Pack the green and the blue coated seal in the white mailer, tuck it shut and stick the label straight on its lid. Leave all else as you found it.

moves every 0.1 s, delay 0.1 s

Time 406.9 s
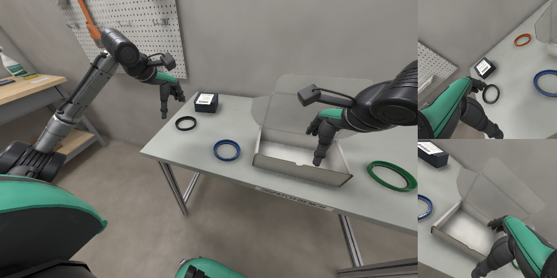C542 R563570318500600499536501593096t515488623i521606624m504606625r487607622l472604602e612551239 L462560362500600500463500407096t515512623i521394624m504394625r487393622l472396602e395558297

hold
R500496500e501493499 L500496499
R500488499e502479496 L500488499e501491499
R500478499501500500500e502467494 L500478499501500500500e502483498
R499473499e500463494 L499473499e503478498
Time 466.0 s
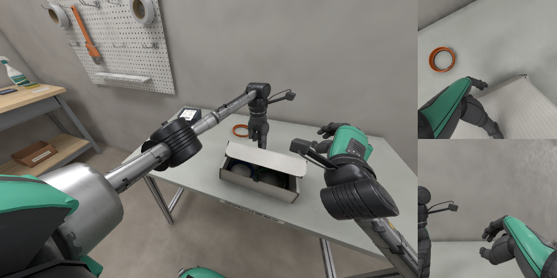C540 R569565327516563576562434542018t515531625i524564625m506563625r490540565l479539559e593592221 L547596354500573431472434430096t515516620i524395625m506394625r490460566l479461559e476554315

R444505491492491483500e486504522
R444505491493491483500e481506524 Lt499501500
R448505492493492485500e480505524
R454504493493493487500
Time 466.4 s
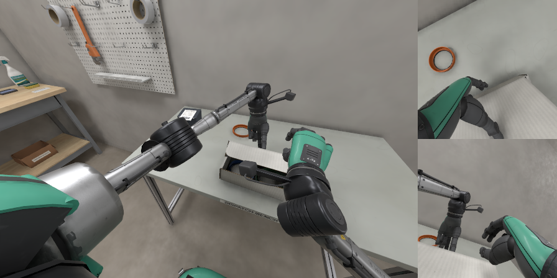C540 R547567323523566572540426555018t515531625i524564625m506563625r490540565l479539559e587594231 L547596354500573431472434430096t515516620i524395625m506394625r490460566l479461559e476554315

R466502495495494490500
R482501497 Lt500499500
hold
hold
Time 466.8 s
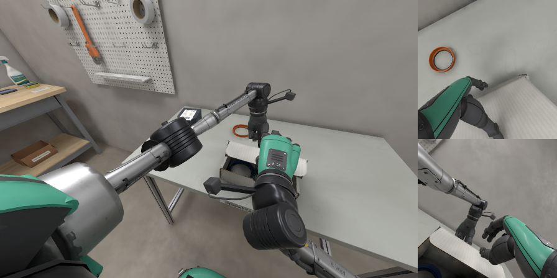C540 R533568321528567569524426562018t515531625i524564625m506563625r490540565l479539559e581595237 L547596354500573431472434430096t515516620i524395625m506394625r490460566l479461559e476554315

R501500499500500500500
hold
R500501500t500503500i500499501m500499501
R499507500t500506500i500496501m500496501
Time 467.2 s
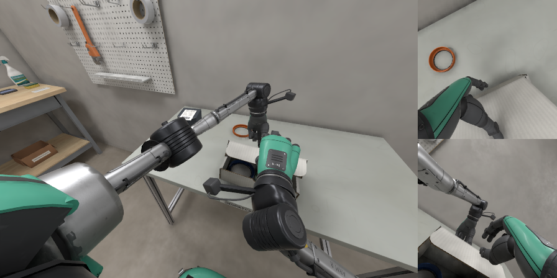C540 R533568320527567569524426562018t515531625i524564625m506563625r490540565l479539559e581595237 L547596354500573431471434430096t515516620i524395625m506394625r490460566l479461559e476554315

R498515500500501500500i500495500m500495500
R498519500t500506500i500493500m500494500
R498519500500502500500t500505500i500494500m500494500
R498520499t500505500i500494500m500494500e501502494
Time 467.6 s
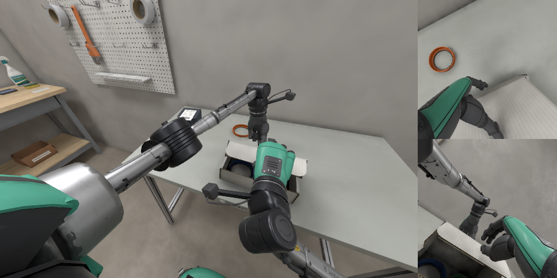C540 R532574321528567569525426562005t515537625i524558626m506558626r490540565l479539559e581596235 L547596354500573431472434430096t515516620i524395625m506394625r490460566l479461559e476554315

R497519499500501500500t500505499i500494499m500494499e501501495
R499516500500501500500t501510497i498493498m500494498 L499501498
R500513500t503524490i496487495m499489494r500501498l500500498 L498503497t499500500
R500513500t505536479i495481491m498482489r500500497l501500497 L498504496
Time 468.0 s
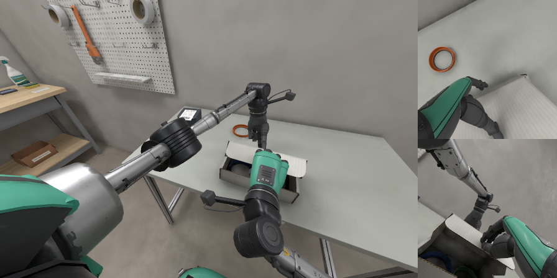C540 R531581320529567568526426561000t515544624i524551625m506552625r490540565l479539559e581597233 L547597354500573431472434430096t515516620i524395625m506394625r490460566l479461559e476554315

R500513501t505532482i496483492m499485491r500500497 L499502497
R501514502t503522488i498487494m499489494r500500497l501501497 L499502497
R501515502t502512494i499491497m499494497r500500497 L499503496
R501516503r500500497l500500498 L498504496
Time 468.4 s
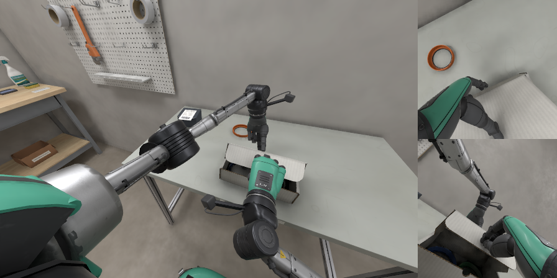C540 R532586321529567568526426561000t515551621i525550625m503547623r490540561l479540556e582597230 L547598353500573431472434430096t515516620i524395625m506394625r490460566l479461559e474556315

R501516503t504521487i495487493m502491494r500500497l500500498 L498503496
R502516505t506531479i493480489m500485490l500500498 L498503496
R504515506r500501498l500501498 L499504496
R504513507l500501498e504498501 L499504497501500499500
